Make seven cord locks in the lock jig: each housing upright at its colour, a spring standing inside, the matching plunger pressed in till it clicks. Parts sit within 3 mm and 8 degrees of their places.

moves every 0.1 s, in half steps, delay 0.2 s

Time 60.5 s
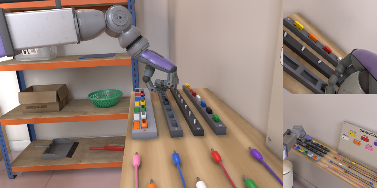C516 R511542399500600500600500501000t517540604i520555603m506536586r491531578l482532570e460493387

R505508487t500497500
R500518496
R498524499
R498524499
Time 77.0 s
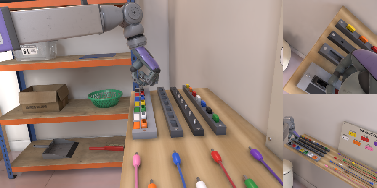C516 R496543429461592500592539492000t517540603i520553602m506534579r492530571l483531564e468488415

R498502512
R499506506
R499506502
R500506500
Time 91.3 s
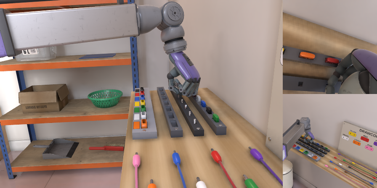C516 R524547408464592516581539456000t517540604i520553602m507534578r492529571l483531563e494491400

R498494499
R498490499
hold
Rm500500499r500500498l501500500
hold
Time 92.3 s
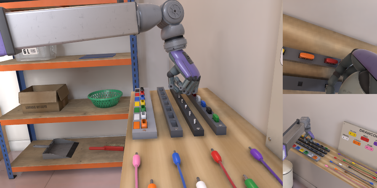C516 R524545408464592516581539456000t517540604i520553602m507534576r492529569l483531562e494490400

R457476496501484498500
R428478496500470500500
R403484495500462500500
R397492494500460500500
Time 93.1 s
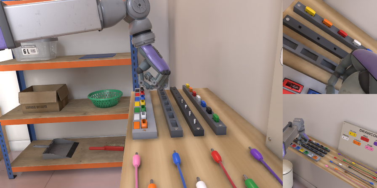C516 R500541406462592503591538486000t517540604i520553602m507534576r492529569l483531562e472486396

R496498498
hold
hold
R500502500
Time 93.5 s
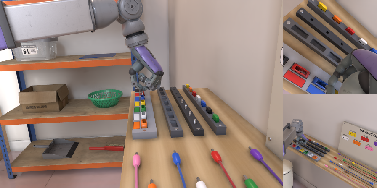C516 R497541406461592499592539493000t517540604i520553602m507534576r492529569l483531562e467486395

R499508502
R498510499
R497506496
R497502492
R497500492
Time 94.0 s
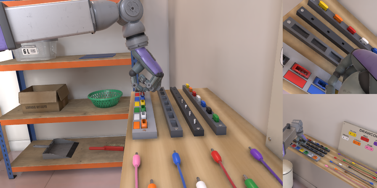C516 R497542406461592499592539493000t517540604i520553602m507534576r492529569l483531562e467488395

hold
R499498497
hold
hold
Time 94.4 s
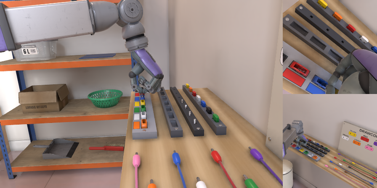C516 R496543405461592500592539493000t517540604i520553602m507534576r492529569l483531562e467488394

R499498506
R499500511
R499502511
R499506506
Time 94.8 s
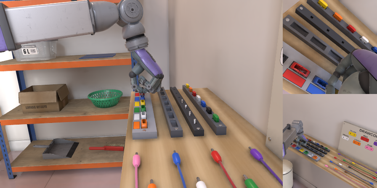C516 R496543406461592500592539493000t517540604i520553602m507534576r492529569l483531562e467488394

R498508504
R497506501
R498502499
hold
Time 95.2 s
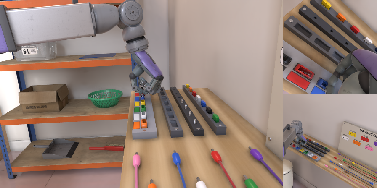C516 R496545407461592499592539493000t517540604i520553602m507534576r492529569l483531562e467489396

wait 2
Rt500501499r500500499
Rt500501500i500501500r500500501l500500501
Rt500499500r499500500l499500500
Rt500496500i499505501m500501504r500501503l500500502
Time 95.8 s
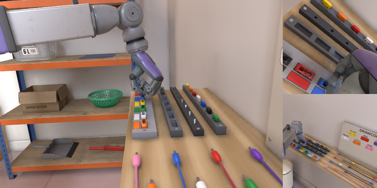C516 R496545407461592500592539493000t517540604i520553602m507534576r492529569l483531562e467490396

Rm500501507r500502504l500501504
Rt500498500i499504501r500502505l500502504
Rm500501505r499501503l500502504
Ri500501501m500501503r499500503
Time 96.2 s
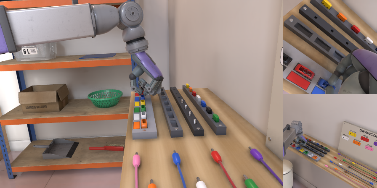C516 R496545407461592500592539493000t517537604i519556603m507534579r492530571l482531563e467490396

R501494498m500501503r500500504l501500504
R505486496m500501503r500500502
R525484486501508498500r500500502l500500503
R555488472501524498500
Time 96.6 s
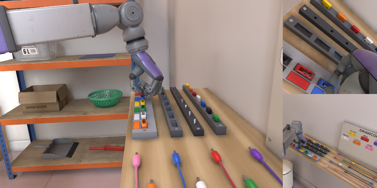C516 R497545407461592500592539493000t517537604i519558604m507536585r491531577l482532568e467489396

R583494462500536500500
R597496456500540500500
R593500456500542500500
R578504462500542500500
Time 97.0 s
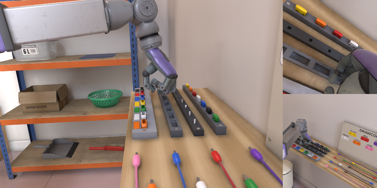C516 R509543402461592506589539478000t517537604i519558604m507536587r491531578l481532570e476488394

R554510474501532498500
R529514483
R509512491
R499510497498500499500
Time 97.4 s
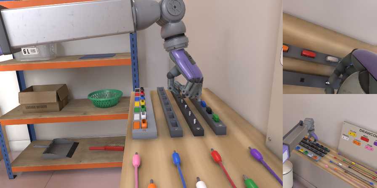C516 R523544396464592516581539457000t517537604i519558604m507536587r491531578l481532570e492488390

R498506499
hold
hold
hold
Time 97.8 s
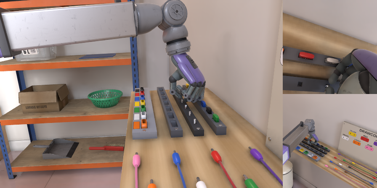C516 R524547396464592516581539456000t517537604i519558604m507536587r491531578l481532570e493491390

Rt500503500i500497499
Rt500505500i500495499
hold
Ri500497499
Rt500498499i500499499r500500499l501500500
Rm500499498r500499497l501500499
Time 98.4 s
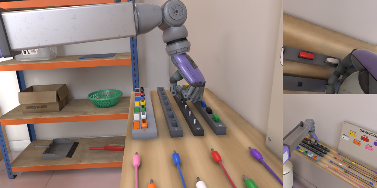C516 R524547396464592516581539456000t517541604i519554603m507536587r491531578l481532570e493491390

Rt500499499i500498499m500499496r500499496l501499498
Rl501499497
Rm500499497r500499497
Rt500501500m500499498r500500497
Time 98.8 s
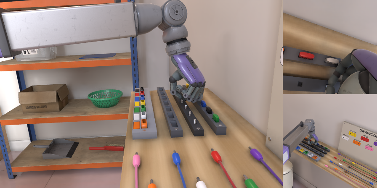C516 R524547396464592516581539456000t517539603i520553602m507535584r491531576l482532568e493491390

hold
Rt501502499i501498499
Rt501503499m500499498r500500497l501500498
Rm500499496r500499496
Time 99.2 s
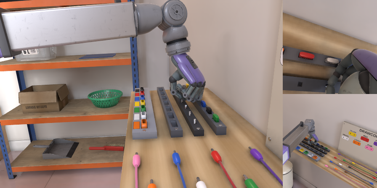C516 R524547396464592516581539456000t517540603i520553602m507534582r491530574l482531566e493491390

Rr500499496l501500497
Ri500498499r500500496
Rr500500498l501500500
hold
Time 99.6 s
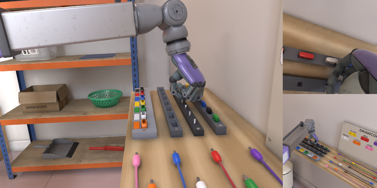C516 R524547396464592516581539456000t518540604i521552602m507533579r492530571l483531564e493491390

R498494499
R498490499
R498490499
hold
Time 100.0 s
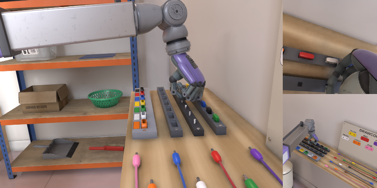C516 R524546396464592516581539456000t518540604i520552602m507533578r492530570l483531563e493491390

hold
hold
R498494499
R498490499
R494484499
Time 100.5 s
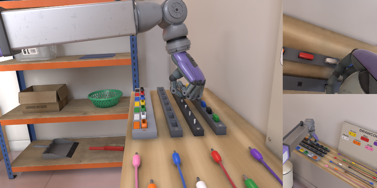C516 R524545396464592516581539456000t518540604i520552602m507533578r492530570l483531563e493490390

R483478498500498500500
R454476497500486500500
R424478494500470500500
R402486494502462501500
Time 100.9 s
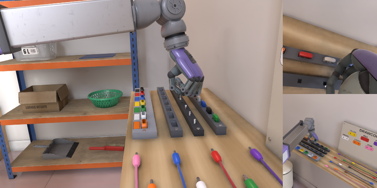C516 R522543396464592515582539457000t518540604i520552602m507533578r492530570l483531563e492488390

R397494494502460501500
R410498496500458500500
R428500496500460500500
R459500497500474500500
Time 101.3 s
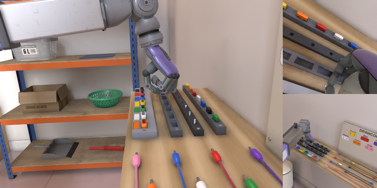C516 R506541395462592507589539476000t518540604i520552602m507533578r492530570l483531563e475486386

R483500498t500503498m500500499r500500498l501500500
hold
hold
R500504500m500500499r500500498l501500500
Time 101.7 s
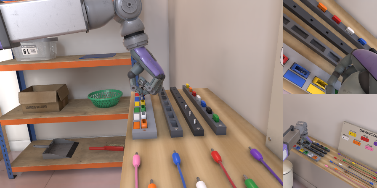C516 R496541394461592500592538493000t518540604i520552602m507533578r492530570l483531563e466486384

R500508500
R498508499
R497506496
R499502493
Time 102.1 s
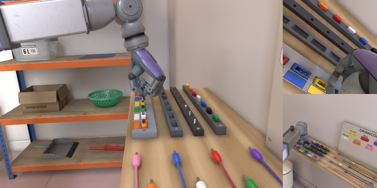C516 R497542394461592500592539493000t517540604i520552602m507533577r492530570l483531562e466487385

R500500491
hold
R497498496
hold
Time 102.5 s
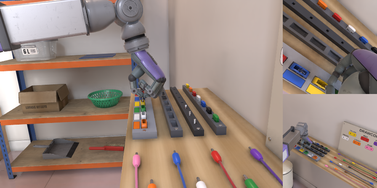C516 R497543393461592500592539493000t517540604i520552602m507533576r492529570l483531562e466488384

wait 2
R499498502
hold
R498498499
R498498495
hold
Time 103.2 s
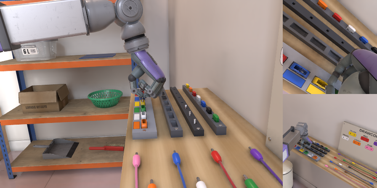C516 R497543393461592500592539493000t517540604i520552602m507533576r492529570l483531562e466488384

hold
hold
R497498501
hold
R498498499
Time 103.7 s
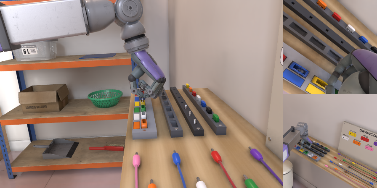C516 R497543393461592500592539493000t517540604i520552602m507533576r492529570l483531562e466488384

R500498496
hold
hold
hold
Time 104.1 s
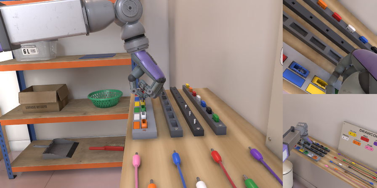C516 R497543393461592500592539493000t517540604i520552602m507533576r492529570l483531562e466488384

R497498505
R498500512
R498504512
R498506508
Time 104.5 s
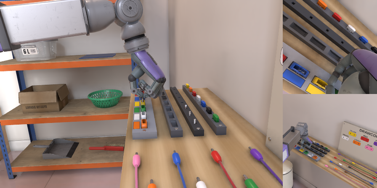C516 R497543393461592500592539493000t517540604i520552602m507533576r492529570l483531562e466488384

R498506504
R497506501
hold
hold
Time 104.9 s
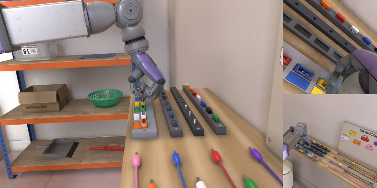C516 R497545395461592500592539493000t517540604i520552602m507533576r492529570l483531562e466489386

hold
R501494498
R501492498
R499492497
R497494496
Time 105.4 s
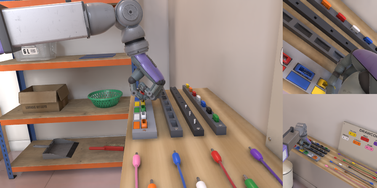C516 R497545395461592500592539493000t517540604i520552602m507533576r492529570l483531562e466490386

R497498496
R498500499
R499504502
R499504502
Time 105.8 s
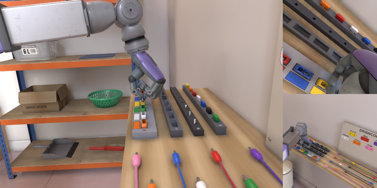C516 R497544395461592500592539493000t517540604i520552602m507533576r492529570l483531562e466489385

R498502499
hold
hold
hold
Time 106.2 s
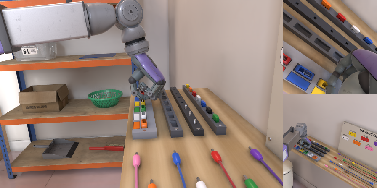C516 R497545395461592500592539493000t517540604i520552602m507533576r492529570l483531562e466490386

Rt500502499i500499499m500500501r499500500l500500501
Rm500500502r499500501l500501502
Rm500501503r499500502l500501503
Rt500501499i500499500m500501504l500501503
Rr500501502l501500503
Rt500501500m500501503l501500503
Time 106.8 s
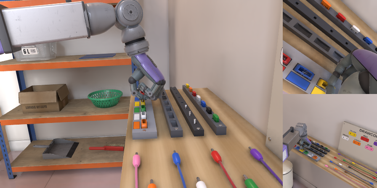C516 R497545395461592500592539493000t517540604i520553602m507534578r492530571l482531563e466490386

Rt501500500i499502500m500501503r500501502l500501502
Rt500499500m500501503r500500502l500501502
Rt500496500i499505501m499501503r500500502l500501502
Rm499501503r500500502l500500504
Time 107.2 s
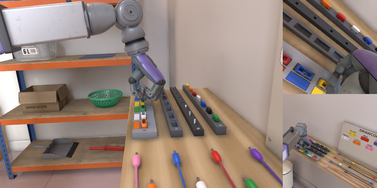C516 R497545395461592500592539493000t517540604i520553603m507535582r492531574l482531566e466490386

Rt500498500r500501502l500500503
Rt500501500
Rt500501500i500501500m500500501
Rl500501501
